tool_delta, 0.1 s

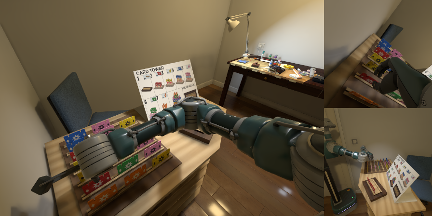R -211 453 270, 0 100 0, -64 0 77, 17, tips 14 30 124, 23 63 126, 6 63 125, -10 40 66, -21 39 60. Base. Camera 544, 1 56 83, 100 -2 0

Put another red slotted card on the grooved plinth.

R499500515500500500491t501505500i500494500m500495500r500500500l500500500 B500500500
